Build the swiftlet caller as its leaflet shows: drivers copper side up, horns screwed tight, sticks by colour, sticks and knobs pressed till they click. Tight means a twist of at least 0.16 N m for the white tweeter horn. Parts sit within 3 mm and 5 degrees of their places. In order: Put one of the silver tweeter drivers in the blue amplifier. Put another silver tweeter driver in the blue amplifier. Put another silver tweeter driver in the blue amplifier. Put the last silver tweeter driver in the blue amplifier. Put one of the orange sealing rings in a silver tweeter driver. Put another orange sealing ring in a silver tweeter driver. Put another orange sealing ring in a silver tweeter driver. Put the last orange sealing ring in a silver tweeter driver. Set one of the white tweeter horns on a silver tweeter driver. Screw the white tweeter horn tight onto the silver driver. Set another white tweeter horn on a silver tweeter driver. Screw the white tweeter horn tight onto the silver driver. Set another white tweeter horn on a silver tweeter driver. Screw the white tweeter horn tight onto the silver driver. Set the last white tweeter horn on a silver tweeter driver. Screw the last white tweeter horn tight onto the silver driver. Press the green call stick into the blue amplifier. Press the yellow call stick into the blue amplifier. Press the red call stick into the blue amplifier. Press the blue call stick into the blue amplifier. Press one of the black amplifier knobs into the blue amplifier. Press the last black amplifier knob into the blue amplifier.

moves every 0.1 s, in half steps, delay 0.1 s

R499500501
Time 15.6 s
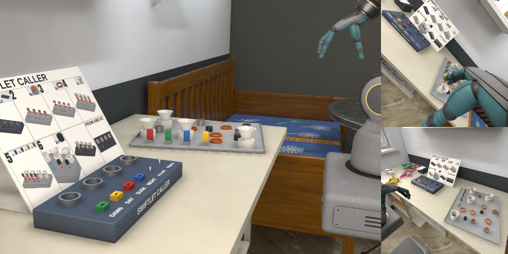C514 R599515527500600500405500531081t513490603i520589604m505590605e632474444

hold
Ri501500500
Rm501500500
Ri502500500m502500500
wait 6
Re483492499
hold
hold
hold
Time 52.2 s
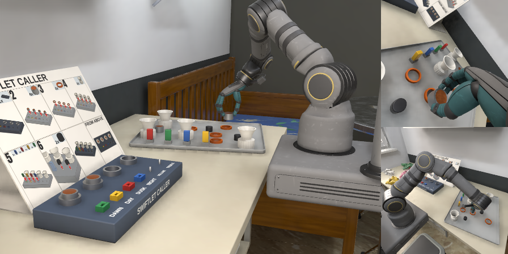C514 R532571604500600500400500497027t513519604i520559605m505559605e551489541

R407488365e502444397
R407486365e513450403
R407486365e526452410
R409486366e533458421
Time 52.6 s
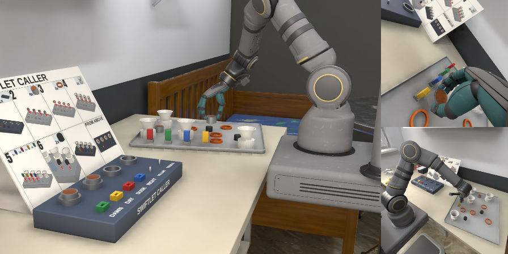C514 R516569581500600500400500497027t513519604i520559605m505559605e551479523

R409488366
R410488365
R410488365
R412488364
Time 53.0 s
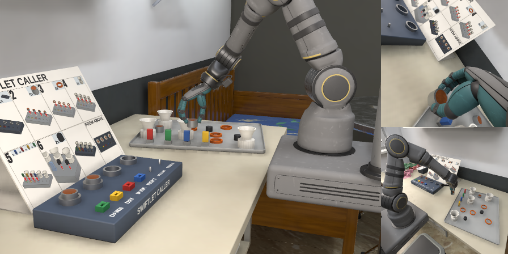C514 R501567559500600500400500497027t513519604i520559605m505559605e556472511

R413488365
R413486365
R413486365e496502455
R412486364
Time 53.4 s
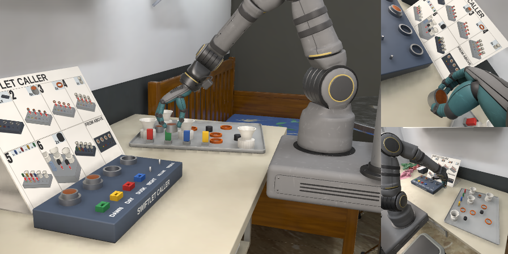C514 R486565536501600500400501497027t513519604i520559605m505559605e560470504

R413488362
R413488362
R416490362
R416498362e465538421
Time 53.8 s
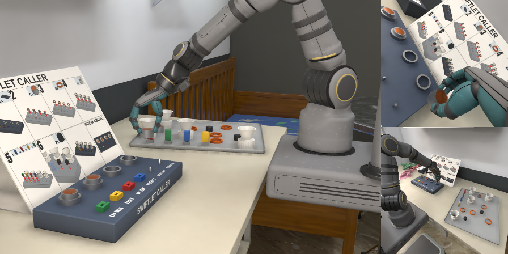C514 R471563514501600500400501497027t513519604i520559605m505559605e557472495

R421512368
R428530378
R447546410
R465552442
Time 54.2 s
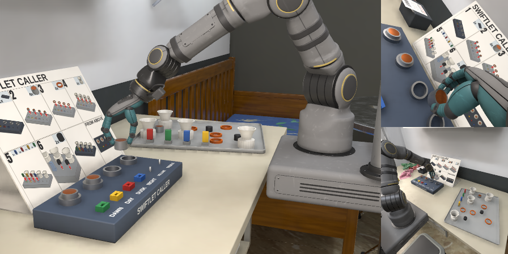C514 R457566492501600500400501496027t513519604i520559605m505559605e551479482

R483540475
R493522493
hold
hold
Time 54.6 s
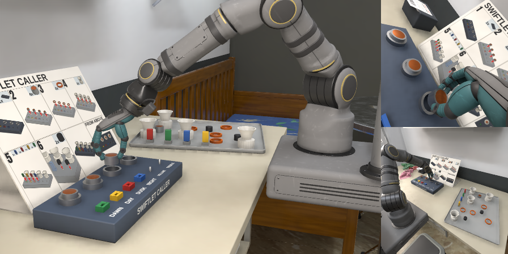C514 R454572487500600500400500497027t513519604i520559605m505559605e546484478

hold
hold
hold
hold
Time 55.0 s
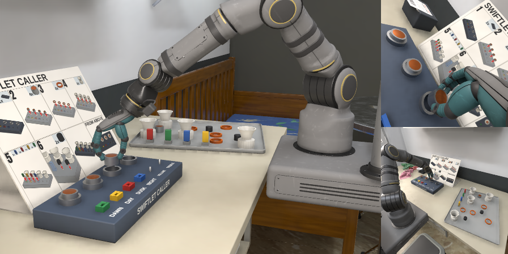C514 R454572487500600500400500497027t513519604i520559605m505559605e546484478

R501498504
hold
hold
hold
